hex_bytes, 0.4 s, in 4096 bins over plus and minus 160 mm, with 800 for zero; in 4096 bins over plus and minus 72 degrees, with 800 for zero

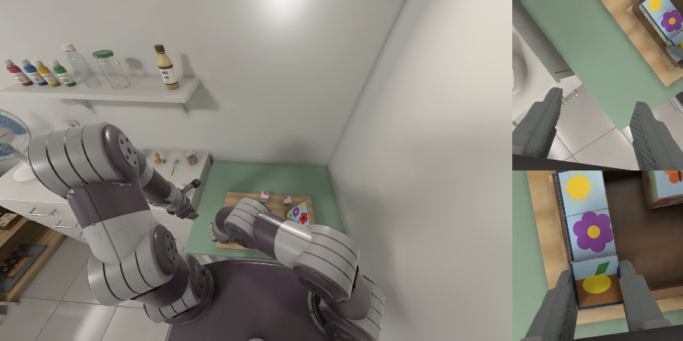R -126 808 313, 3 94 34, 100 0 -7, 41. L -267 629 340, 2 96 30, 59 23 -77, 66. Base. Camera 874, 0 75 66, 100 0 0

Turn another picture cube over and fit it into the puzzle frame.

7C67FC855800800800A0F8008008008008008004C1800800800
